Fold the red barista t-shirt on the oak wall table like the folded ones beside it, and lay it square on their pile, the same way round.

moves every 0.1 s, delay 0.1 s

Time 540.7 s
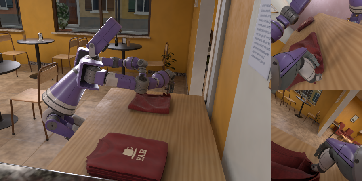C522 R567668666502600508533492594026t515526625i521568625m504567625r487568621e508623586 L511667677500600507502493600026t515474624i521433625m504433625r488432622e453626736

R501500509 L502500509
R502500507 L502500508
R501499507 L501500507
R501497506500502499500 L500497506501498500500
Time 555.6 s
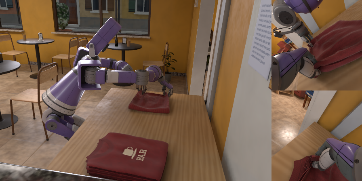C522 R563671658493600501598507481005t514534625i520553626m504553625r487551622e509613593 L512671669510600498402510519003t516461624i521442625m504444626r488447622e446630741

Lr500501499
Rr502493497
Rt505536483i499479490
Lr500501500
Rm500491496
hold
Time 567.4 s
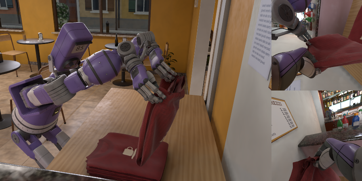C522 R519574422573564478471500404003t512536624i521553626m504555626r488548621e426579446 L534574471573564478529500596001t518459624i521441625m504444626r487448622e484580561

hold
hold
hold
hold
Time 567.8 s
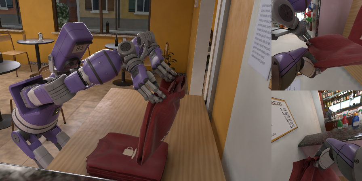C522 R519574422573564478471500404003t512536624i521553626m504555626r488548621e426579446 L534574472573564478529500596001t518459624i521441625m504444626r487448622e484580562

hold
hold
hold
hold
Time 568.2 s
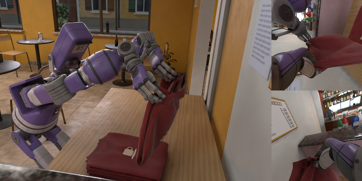C522 R519574422573564478471500404003t512536624i521553626m504555626r488548621e426579446 L534574472573564478529500596001t518459624i521441625m504444626r487448622e484580562

hold
hold
hold
hold
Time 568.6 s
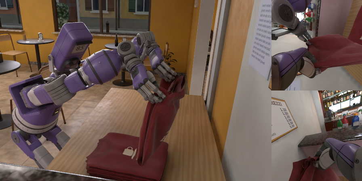C522 R519574422573564478471500404003t512536624i521553626m504555626r488548621e426579446 L534574472573564478529500596001t518459624i521441625m504444626r487448622e484580562

hold
hold
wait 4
R501500501 L501500501
R502500501500500499500 L503500501500500499500
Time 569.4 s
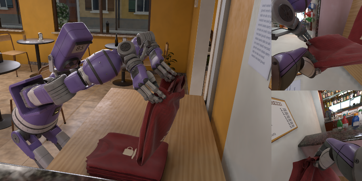C522 R519574422573564478471500404003t512536624i521553626m504555626r488548621e426579446 L534574472573564478529500596001t518459624i521441625m504444626r487448622e484580562

R505501502499500497500 L505501502499500497500
R508501503499500496500 L508501503499500496500
R511502505499501494500 L511502505498500494500
R512502505498501493500 L513502505498501493500
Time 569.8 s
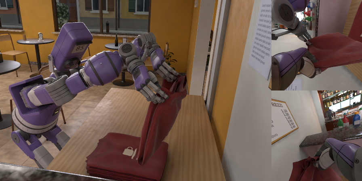C522 R522574423576561477471500404003t512536624i521553626m504555626r488548621e427580446 L537574473576561477529500596001t518459624i521441625m504444626r487448622e485581563

R514504505497500492500 L515504505498501492500
R515505503498500492500 L515505503498500492500
R515506502498500492500 L515506502498500492500
R515506502498501491500 L515506501498500492500
